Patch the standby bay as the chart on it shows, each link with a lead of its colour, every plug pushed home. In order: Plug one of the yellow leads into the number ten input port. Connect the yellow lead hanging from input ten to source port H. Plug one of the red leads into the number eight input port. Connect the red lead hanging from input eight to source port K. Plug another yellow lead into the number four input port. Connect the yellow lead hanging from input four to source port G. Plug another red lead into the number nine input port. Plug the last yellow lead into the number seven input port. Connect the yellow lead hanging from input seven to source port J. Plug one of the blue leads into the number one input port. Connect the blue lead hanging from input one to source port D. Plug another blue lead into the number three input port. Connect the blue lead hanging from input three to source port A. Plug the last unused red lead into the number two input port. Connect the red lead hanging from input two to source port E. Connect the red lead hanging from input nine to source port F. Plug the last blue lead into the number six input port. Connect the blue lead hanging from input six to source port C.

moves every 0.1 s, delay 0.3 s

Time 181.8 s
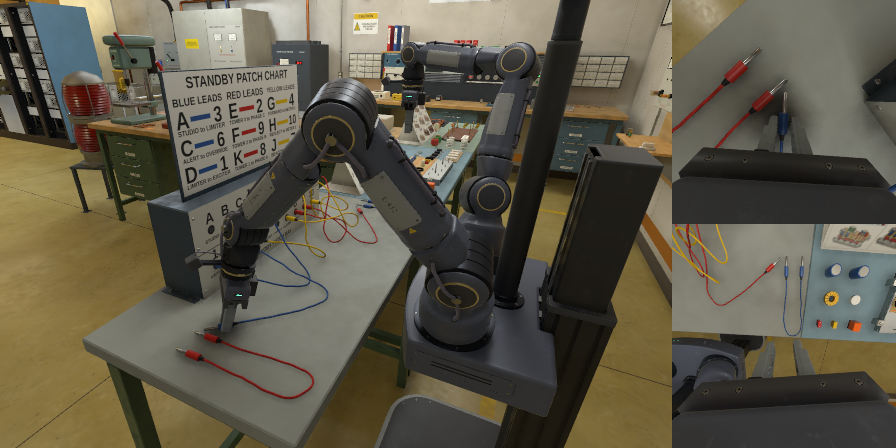C526 R563559556500600500530500595026e619506502 L444632402474596491466500594013e505520378

hold
L501486500500502500500
L501472501500504500500
L502463505500510500500
L503460511500516500500
L504462516500518500500
L505467519500518500500
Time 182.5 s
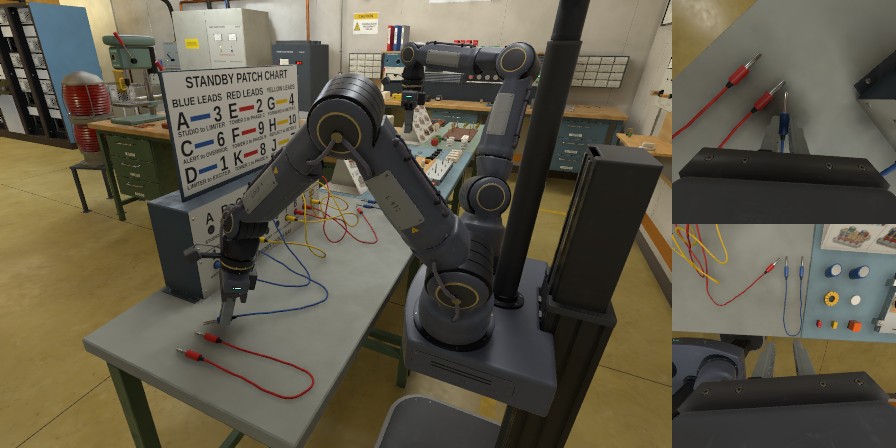C526 R563558556500600500530500595026e619506502 L444625403473596492470500596012e510516375

L506469522500519500500
L507472522500519500500
L507472523500519500500
L507472525500519500500
L505471528500519500500
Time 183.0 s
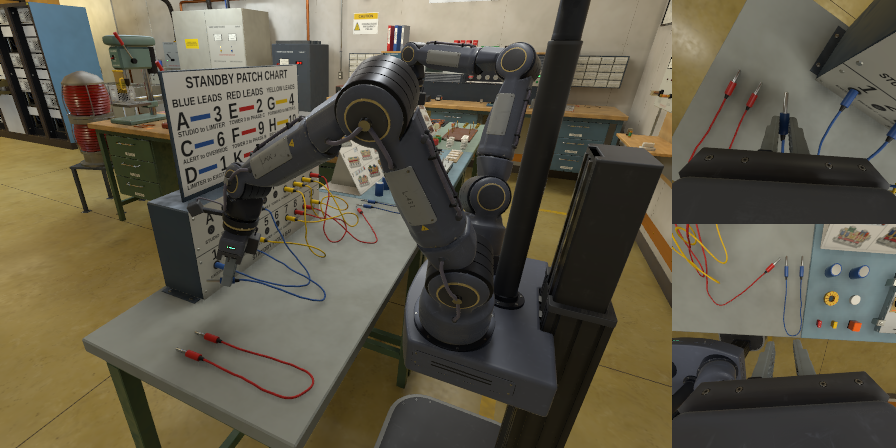C526 R563559556500600500530500595026e619506502 L447606413472596501505500600012e518512371

L503473530500518500500
L495484526500514500500
L487496520500509500500
L487502513
L491504506
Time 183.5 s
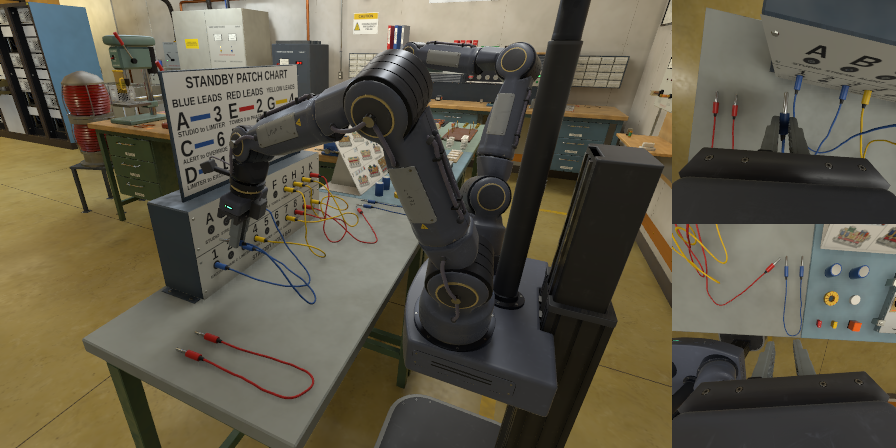C526 R563559556500600500530500595026e619506502 L449592428474596510538500592012e518512372

L496502501
L498501500
hold
hold
hold
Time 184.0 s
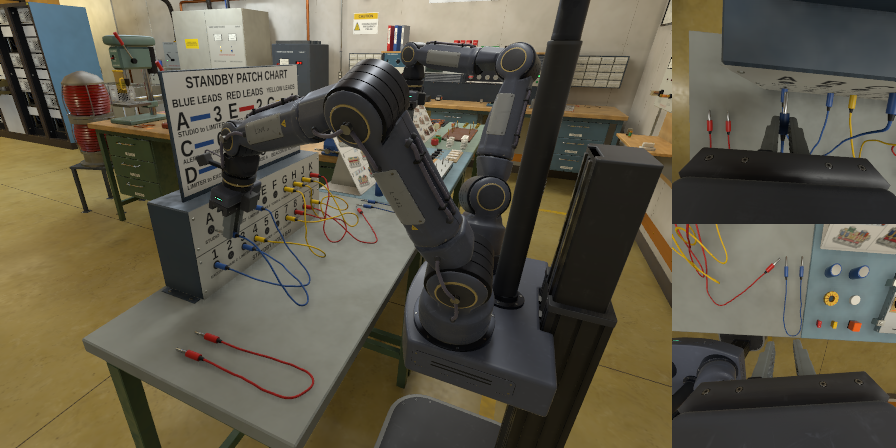C526 R563559556500600500530500595026e619506502 L444593433475596512543500590012e513514375

hold
L496499501500501500500
L492500503
L489500504
L487500505e487508504
L485498507
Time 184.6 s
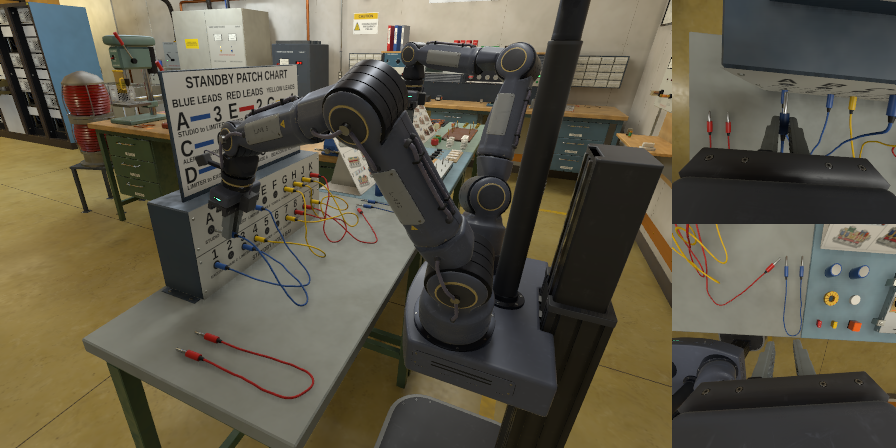C526 R563558556500600500530500595026e619506502 L442593433475596512544500590012e512515376

L486500507501500500500
L486500506
L485500506
L488500505
hold
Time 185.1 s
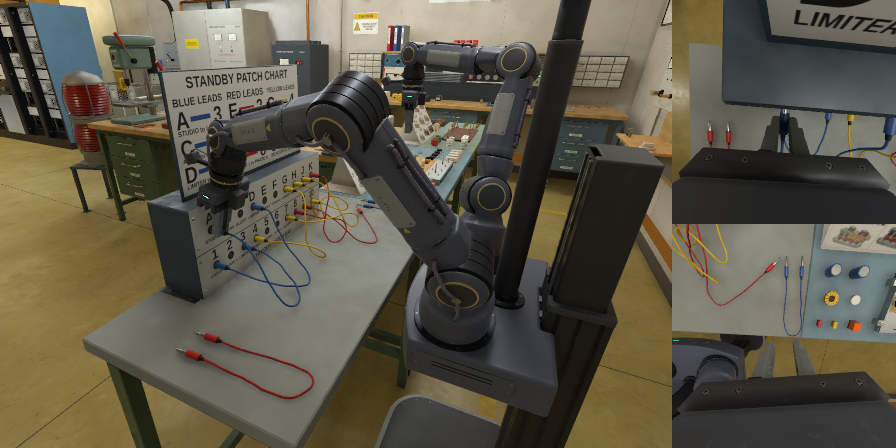C526 R563558556500600500530500595026e619506502 L436593436476596512544500590012e506519379

hold
hold
L498499500
L501499499
L502499499
L502499499500500501513
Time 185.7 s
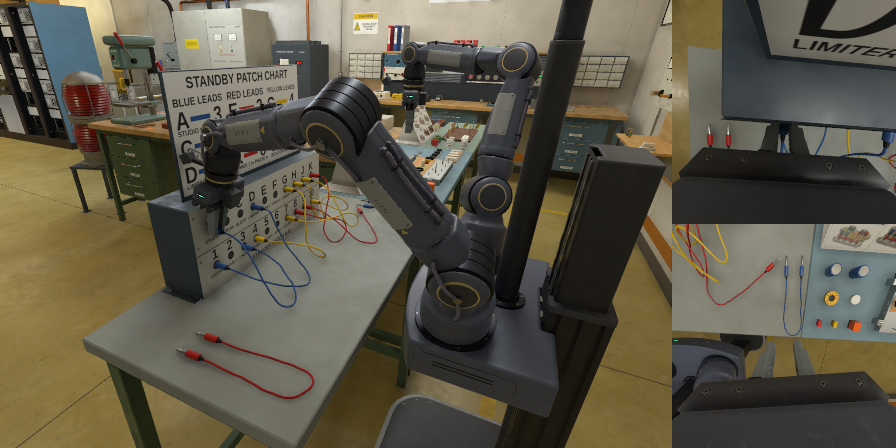C526 R564558556500600500530500595026e619506502 L434593437477597512544500590012e505519379

hold
hold
hold
hold
hold
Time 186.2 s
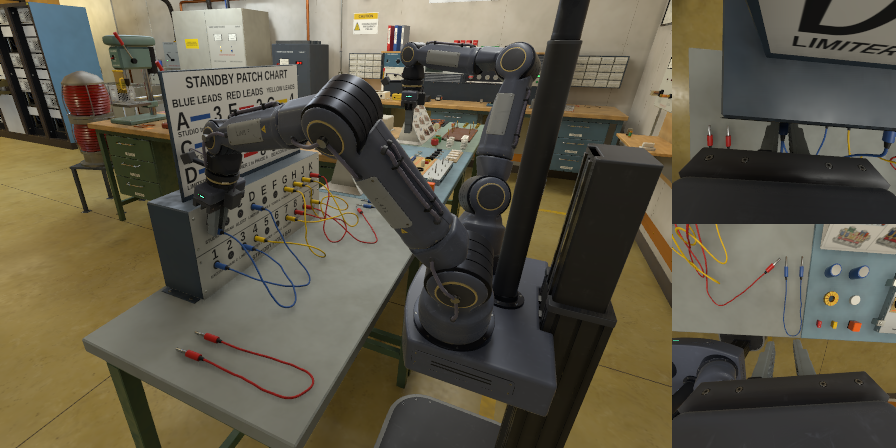C526 R563559556500600500530500595026e619506502 L434593437475596512544500590018e506519379

hold
hold
L507488496
L513478491501500502500
L517480477503500505500
L517490463504499507500
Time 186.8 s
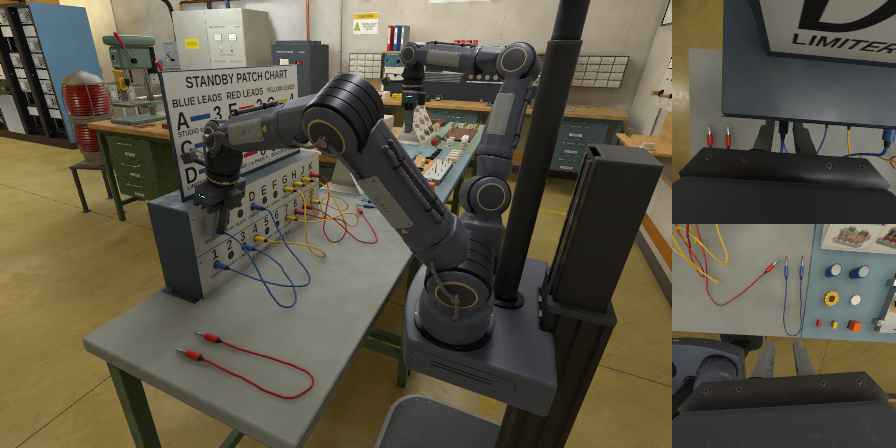C526 R563559556500600500530500595026e619506502 L435591436475596512544500590025e507518378

L512504454504499508500
L508516452504499509500
L506524451505499510500
L505526452505499511500
L504528454505499511500
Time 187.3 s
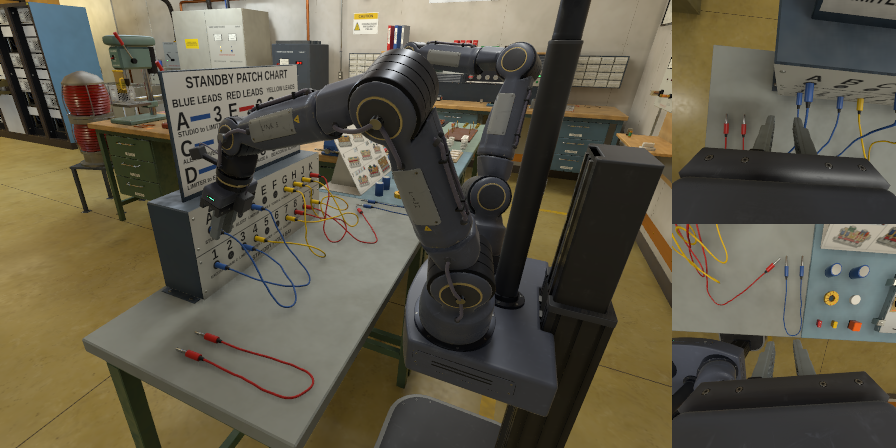C526 R563558556500600500530500595026e619506502 L442589418463591518543500590025e524510365

L502530459505499511500
L499537465505499510500
L497540474504499509500
L496538486503499507500
L495529497502499505500
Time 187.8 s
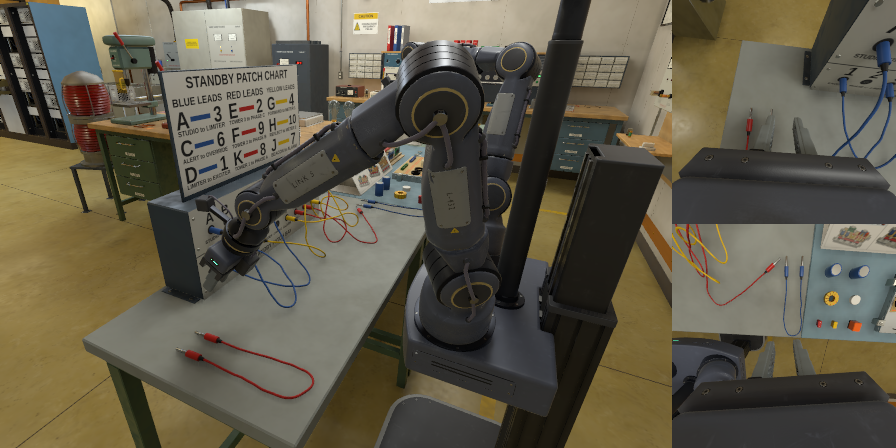C526 R563558556500600500530500595026e619506502 L443606395445580525541499591025e531509358

L497519502501500503500
L499511502
L500505500
L500502500
hold
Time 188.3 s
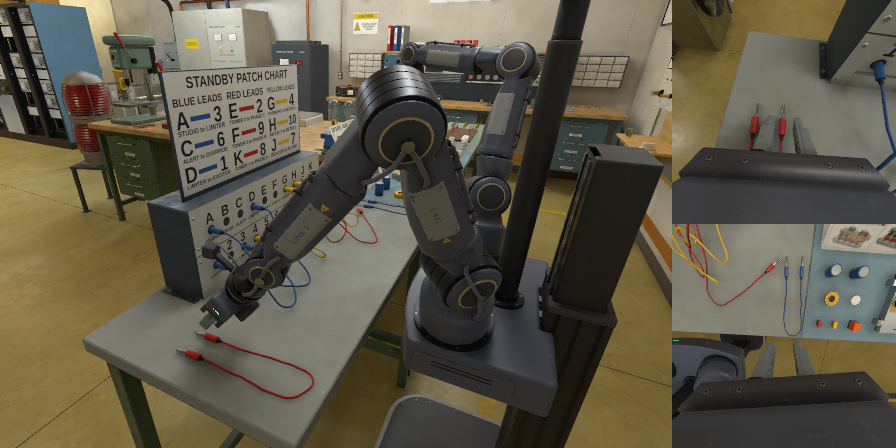C526 R563559556500600500530500595026e619506502 L441620392439574527540500591025e520515355

hold
hold
L501506500
L501512500
L501516500500499500500
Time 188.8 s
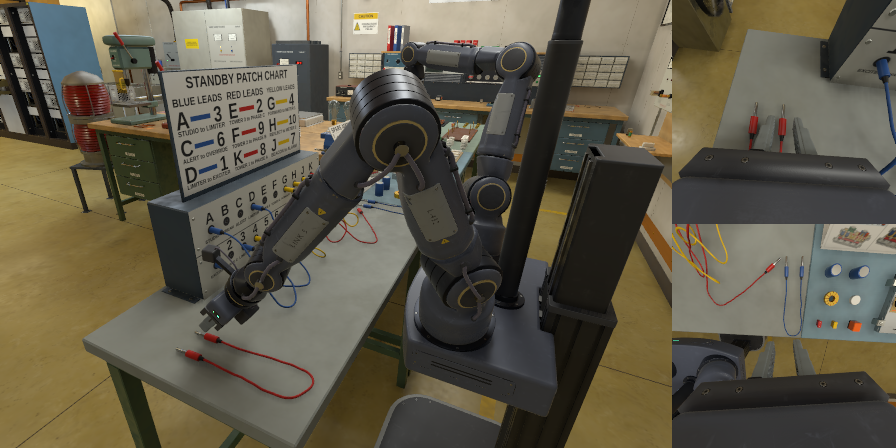C526 R563558556500600500530500595026e619506502 L440621393439574527540500591025e520516355

L501517499
L501516500
L501513499500500501500
L501507499
hold
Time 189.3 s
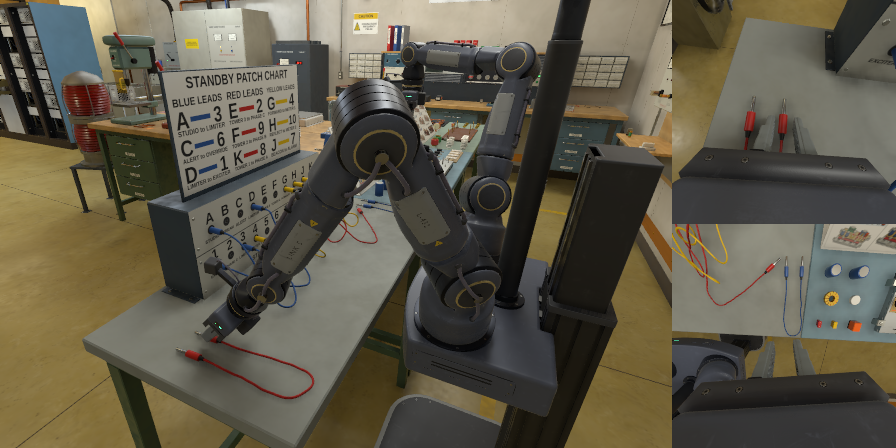C526 R563559556500600500530500595026e619506502 L440629393439575527540500592025e513520356

hold
L501499500500500500474
hold
hold
hold
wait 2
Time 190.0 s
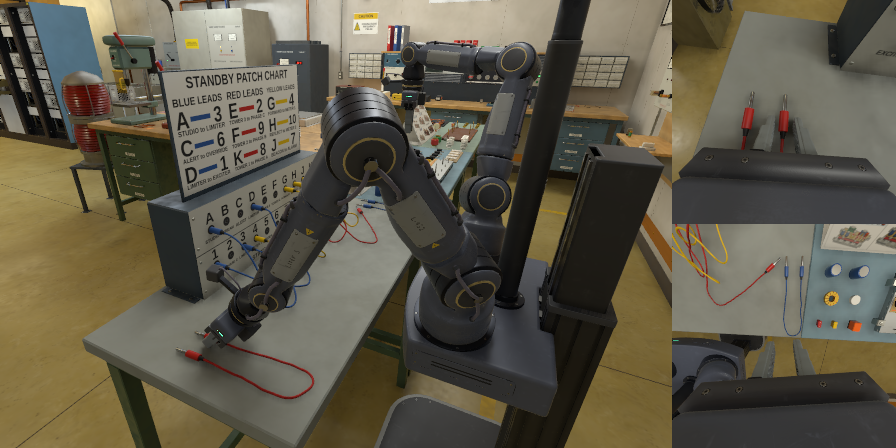C526 R563558556500600500530500595026e619506502 L440631393438574527540500592020e511521356

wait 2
L503487498500498500500
L507474496500496500500
L510460494500494500500
L512452493500493500500
L513448494
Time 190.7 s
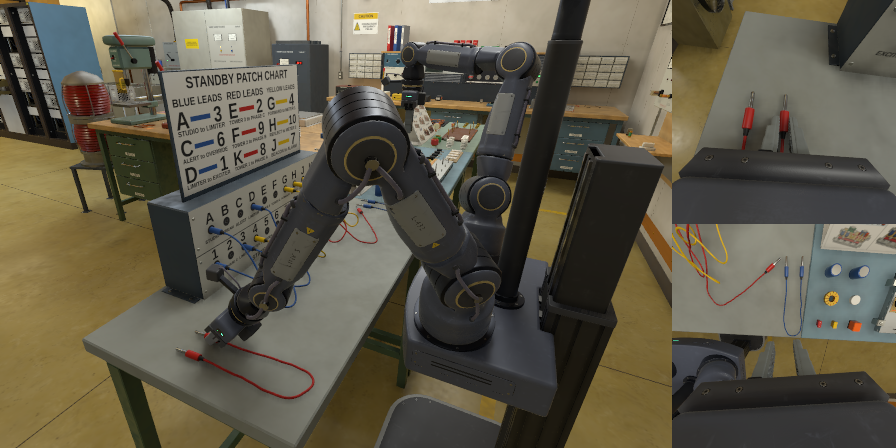C526 R563558556500600500530500595026e619506502 L441628392438574525538500593012e516517358

L514449497500501500500
L517450502500505499500
L521454510499507497500
L525464521498506493500
L527477528495504488500
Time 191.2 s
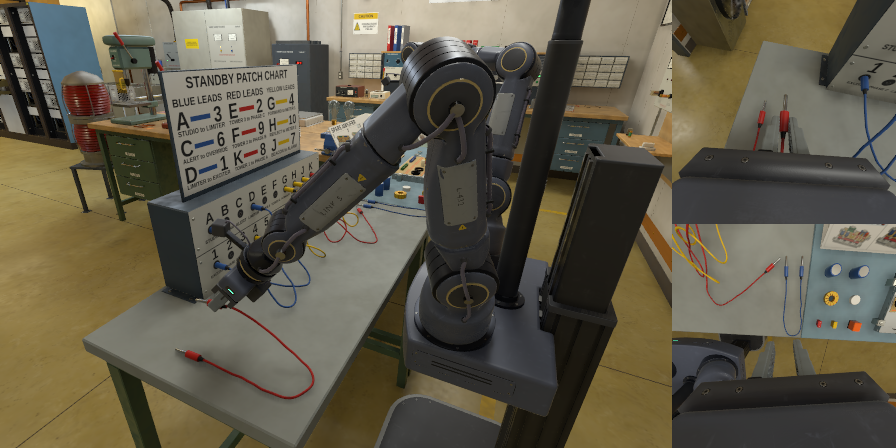C526 R563558556500600500530500595026e619506502 L448602389437574522533500594012e543506360

L526489530493502484500
L524498532493501484500
L524505538495501488500
L523508543497502495500
L519509542502502504500
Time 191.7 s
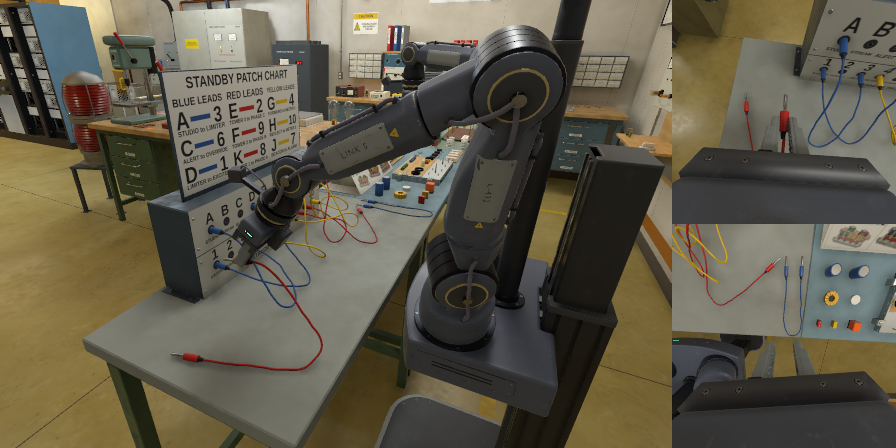C526 R563558556500600500530500595026e619506502 L461589402454586521540500592012e551505359

L513510539506502511500
L507510534507501514500
L502511531507501513500
L496514528506501511500e469506506
L486521527505501508500
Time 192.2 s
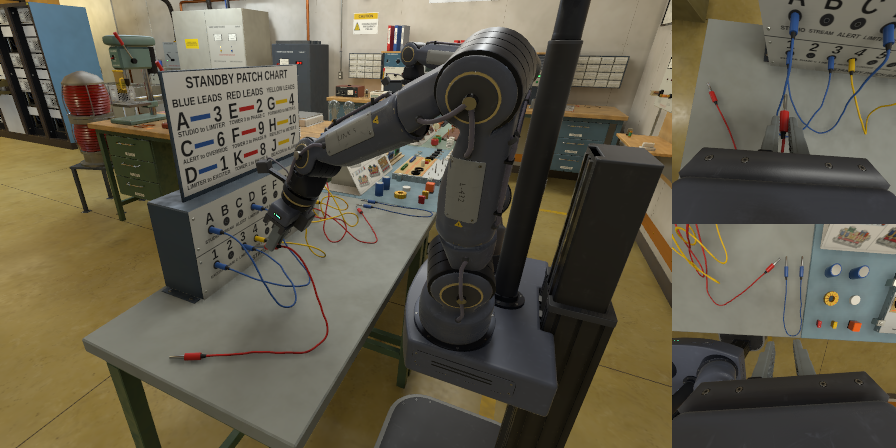C526 R563558556500600500530500595026e619506502 L470594423451585522543501590012e544505360

L476525522504500505500
L473525518
L474521513
L477517509
L480515507
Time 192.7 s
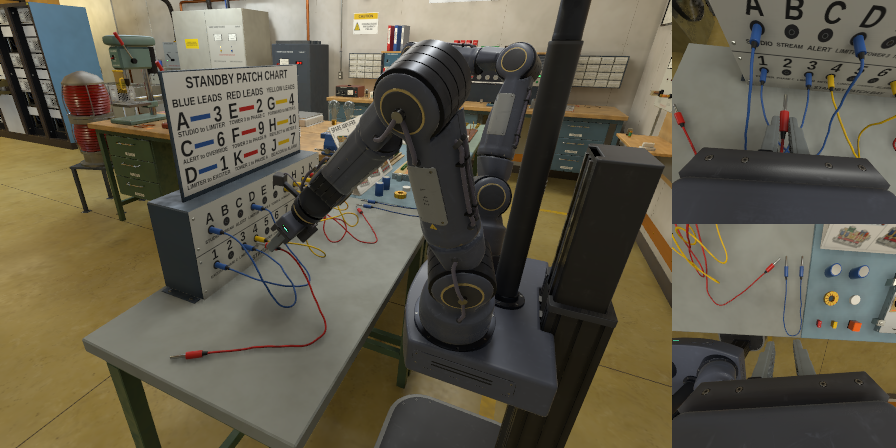C526 R563559556500600500530500595026e619506502 L463605438440574530544499590012e521511367

L483513506
L486510506
L490507504
L494504502
L497502500
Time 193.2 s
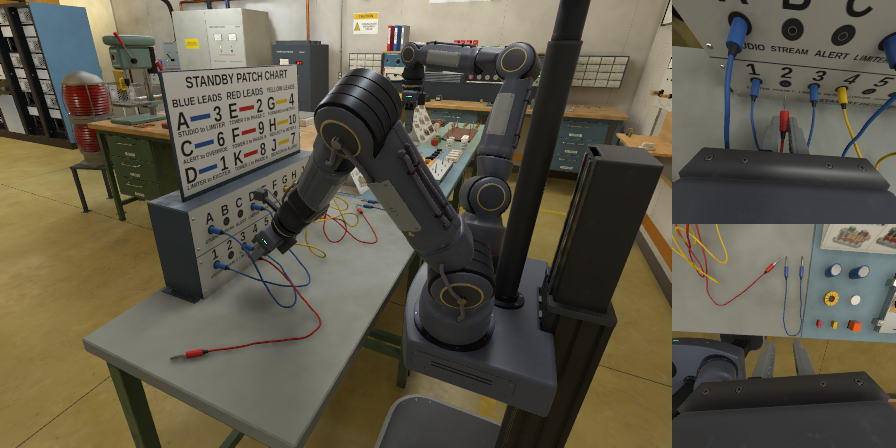C526 R563559556500600500530500595026e619506502 L452614443440574530544500590012e508518371

hold
hold
hold
L496500501
L492502503
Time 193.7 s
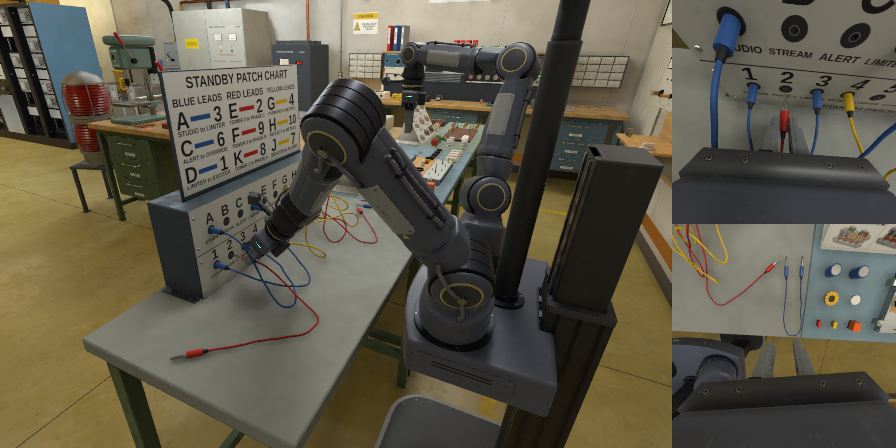C526 R563559556500600500530500595026e619506502 L449616444440574529543500590012e506520372

L489501505
L488500506
L486499506
L486498506500500501500
L481497508
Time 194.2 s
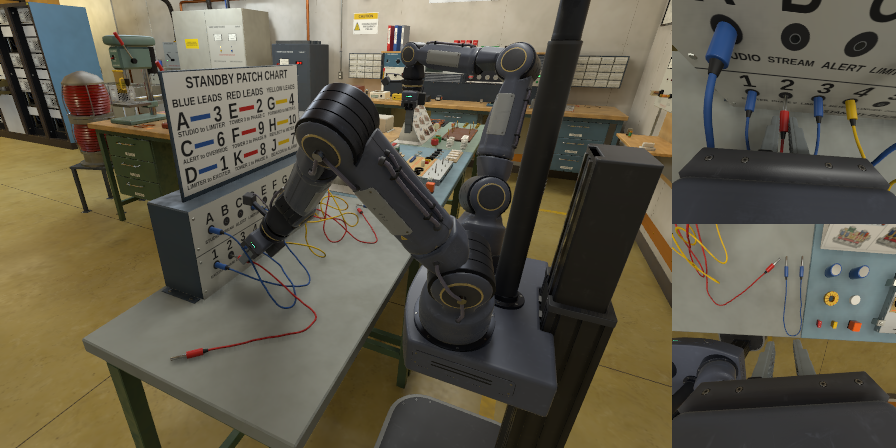C526 R563558556500600500530500595026e619506502 L445616446440574529543500590012e503522374

L480499509
L485499506
hold
hold
hold
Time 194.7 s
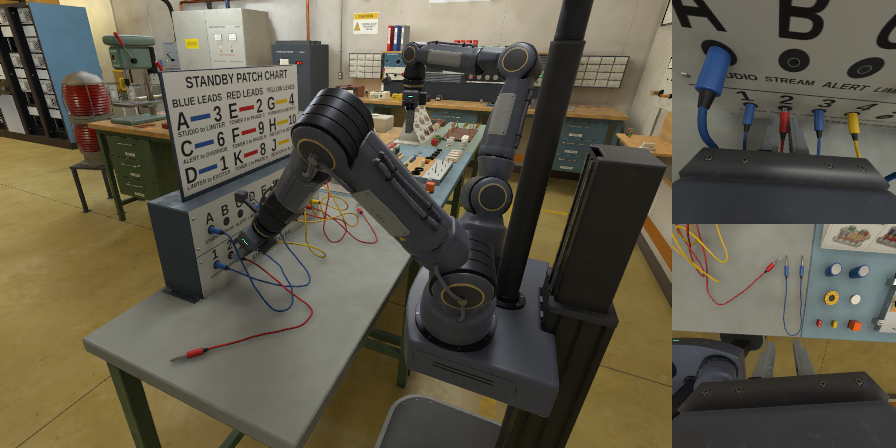C526 R563558556500600500530500595026e619506502 L440616449440574529543500590012e501524376

L493499503
L491499504
hold
L490499504
hold
hold
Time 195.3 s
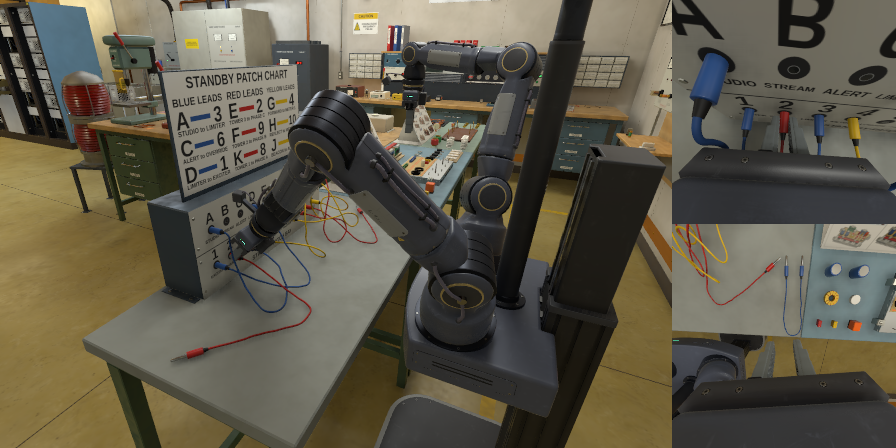C526 R564558556500600500530500595026e619506502 L440616449440575529543500590012e500524377

L496499502
L501499500
L502499499
L502499500500501501514
hold
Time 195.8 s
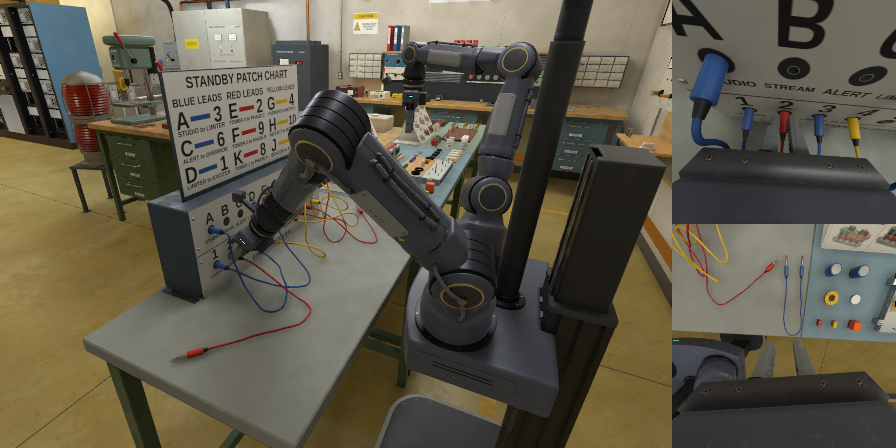C526 R563558556500600500530500595026e619506502 L440616449440574529543500590012e501523376

hold
L501499499
hold
hold
hold
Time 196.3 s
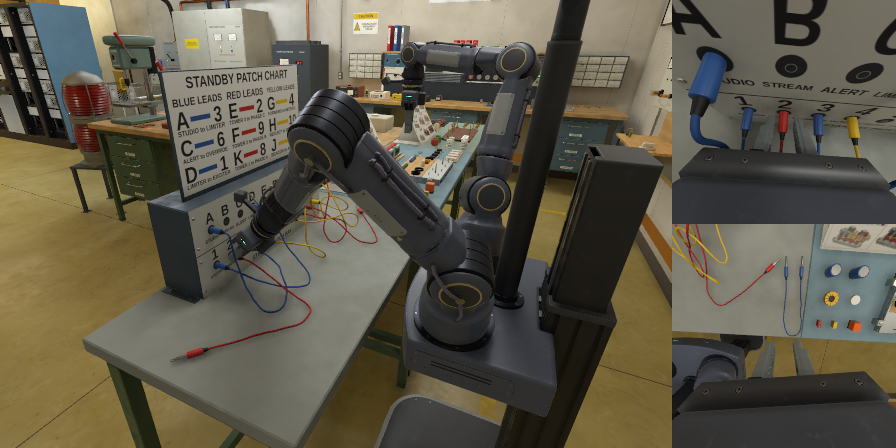C526 R563559556500600500530500595026e619506502 L440616449439574529543501590026e501523376

L509490496
L518480491
L526470487
L532464484
L535461481
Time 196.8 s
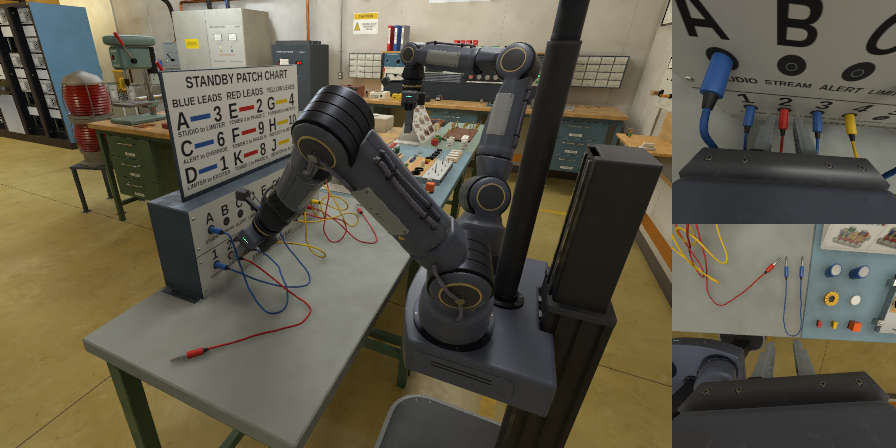C526 R563559556500600500530500595026e619506502 L444612447439574529544501590026e505520374

L533464477500499499500
L524471466499494496500
L513481456498488494500
L499496454497485493500
L489506454497484492500
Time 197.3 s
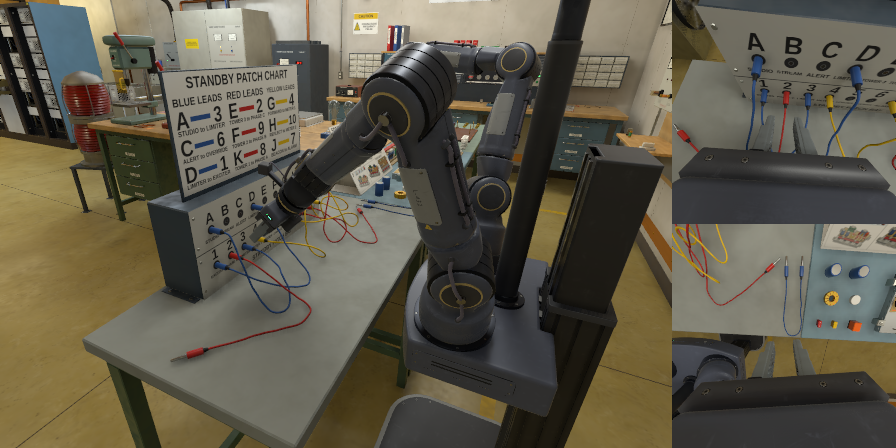C526 R563559556500600500530500595026e619506502 L460594435439575527540500592026e531508363

L484513459498483491500
L483515463499483491500
L482516467499483492500
L481517468499483492500
L482517469500483492500
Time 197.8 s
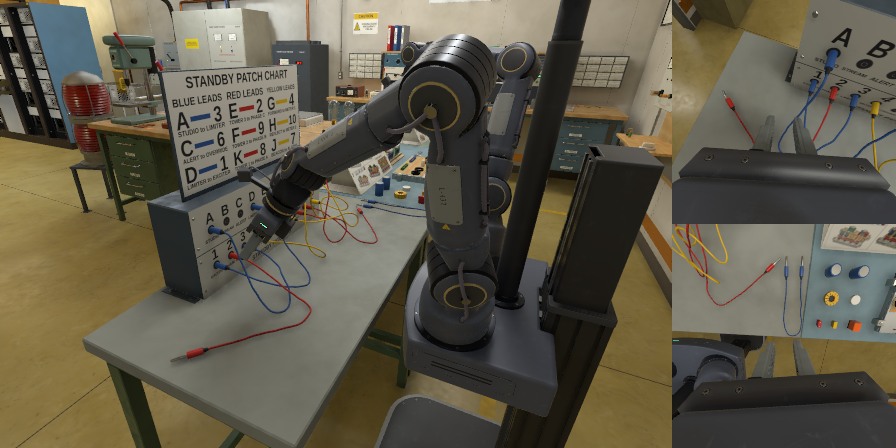C526 R563559556500600500530500595026e619506502 L454597413446584507512500599026e534507361

L483517470501484492500e476511497
L482518469501483492500
L481520469501483492500
L480522469502483492500
L481522470503485493500
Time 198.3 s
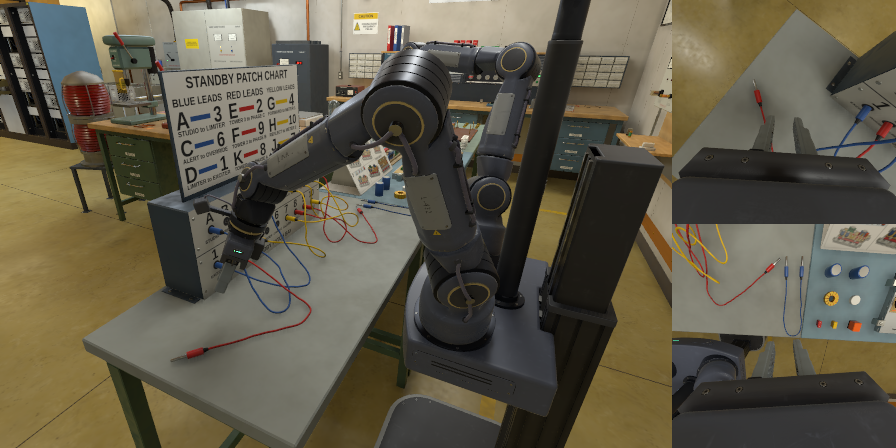C526 R563558556500600500530500595026e619506502 L444606396461592492480500598026e521513361

L486522476502488495500
L492521484502491496500
L497516493501494498500
L499510498
L501505500500500500500
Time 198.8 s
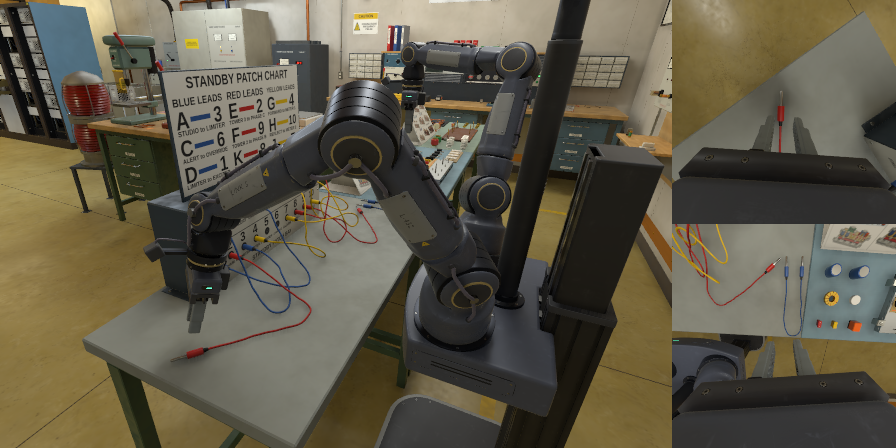C526 R563558556500600500530500595026e619506502 L435619383475596488456500590026e509521360

L501503500
hold
hold
hold
L502505500
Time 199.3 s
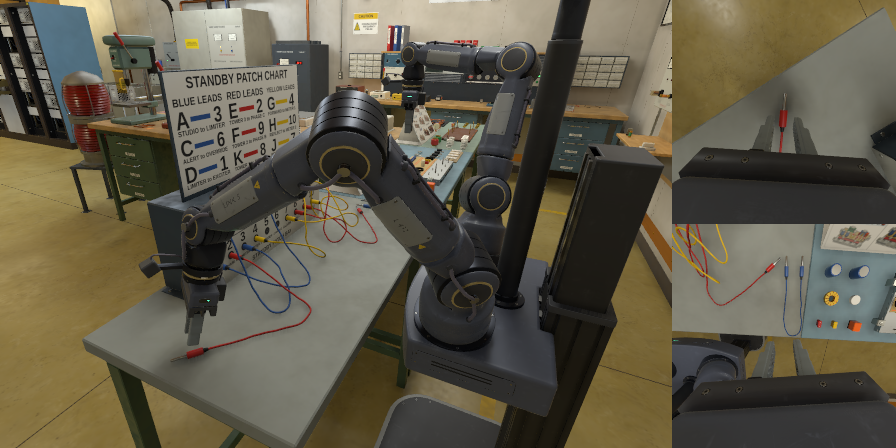C526 R563558556500600500530500595026e619506502 L435622382476596488454500589026e507522360

L502512500
L501517500
L501517500
L501515500500500501500
L501512500
L502508500
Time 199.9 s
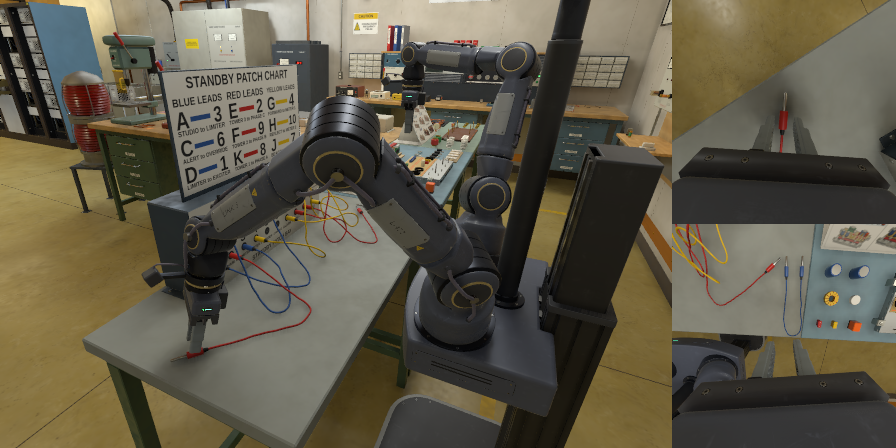C526 R563558556500600500530500595026e619506502 L435629383476596487454500589026e504525361

hold
hold
L500499499500500500474
hold
L501499500
hold
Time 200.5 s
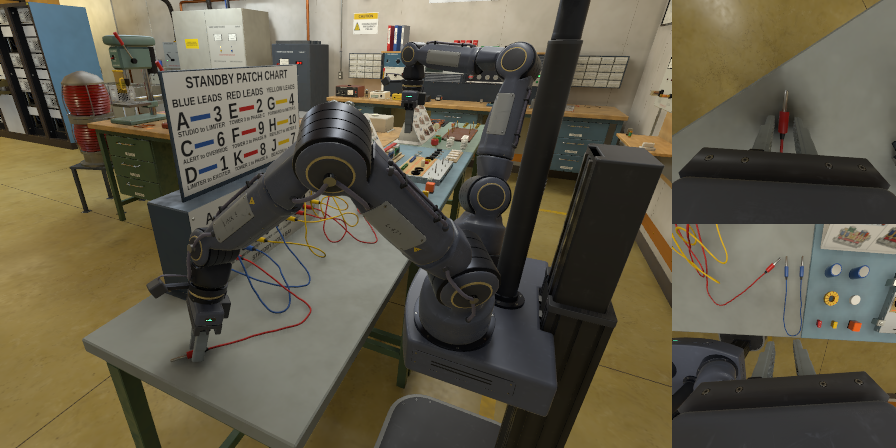C526 R563558556500600500530500595026e619506502 L435632383475596487454500589026e503526361

hold
hold
hold
hold
L503487498
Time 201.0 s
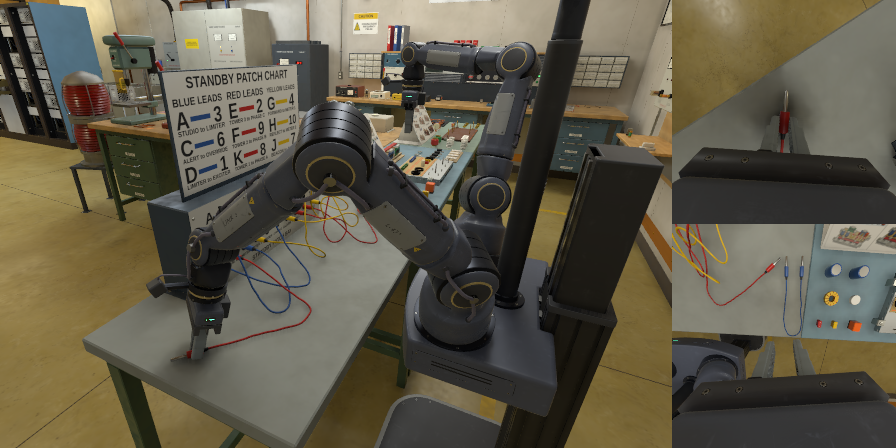C526 R563558556500600500530500595026e619506502 L435632383475596487454500589012e503526361

L505473498500502500500
L508459499500506500500e524484491
L511452502500510500500
L516454513500513500500
L521461526500515500500
L524468536500516500500
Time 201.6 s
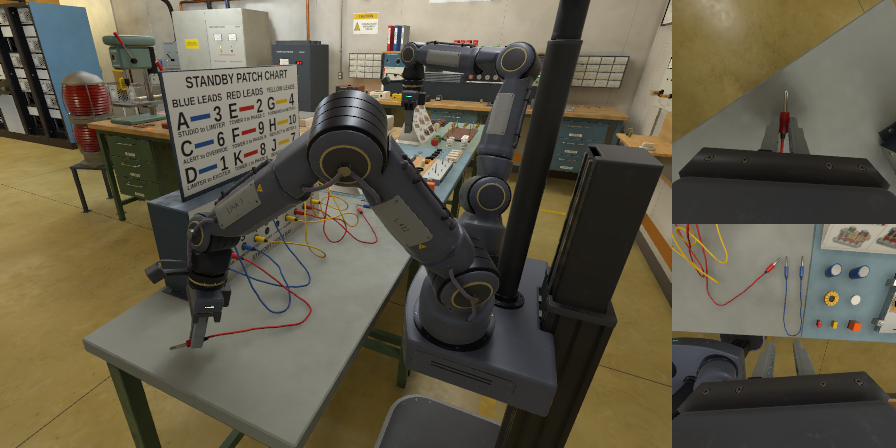C526 R563559556500600500530500595026e619506502 L438619382474596489460500592012e513519358

L525473540500516500500
L526477543500517499500
L527479544500517499500
L527481545500517500500
L527482546500518500500
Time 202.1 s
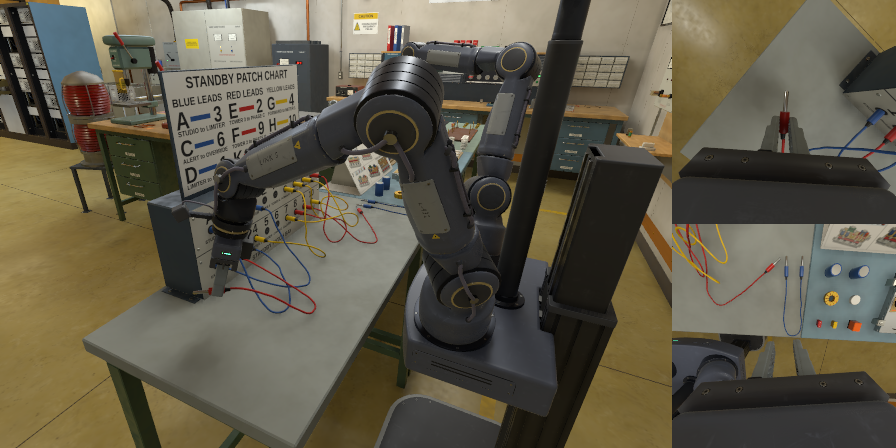C526 R563558556500600500530500595026e619506502 L449601399472596496487500599012e524512360

L526484546500517500500
L526485545501516499500e494501505
L526485547501516499500e491503506
L526486546500515500500e488503510
L525487547500513500500
